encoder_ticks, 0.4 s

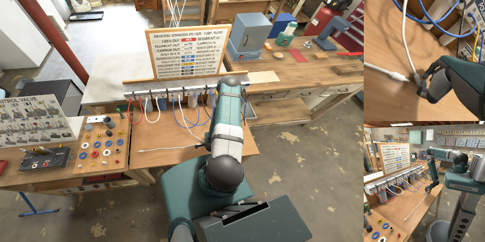R joints 30 80 128 -64 -4, 348 -150 10, -2 -4 -100, 89 -45 0, 0, tips 17 35 105, 19 57 106, 7 43 67. Torso joints 843. Base. Head -18 58. Camera 5 152 980, 50 -16 -85, -31 -95 0
2387,2954,3501,1315,2002,0,17,35,105,19,57,106,7,43,67,843,0,0,2048,1843,2711

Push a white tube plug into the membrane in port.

2403,2898,3550,1322,2002,18,17,23,107,17,70,107,6,44,73,843,0,0,2048,1842,2711
